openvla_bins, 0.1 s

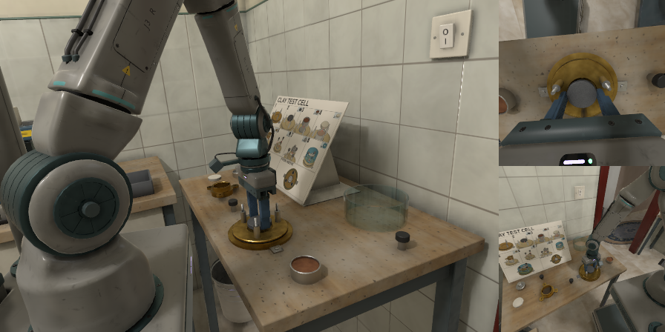R 23 121 731, 9 95 29, -37 -24 90, 56. Base. Camera 372, -9 -95 -30

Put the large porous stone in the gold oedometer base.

128 129 129 128 128 128 113 128 128 128
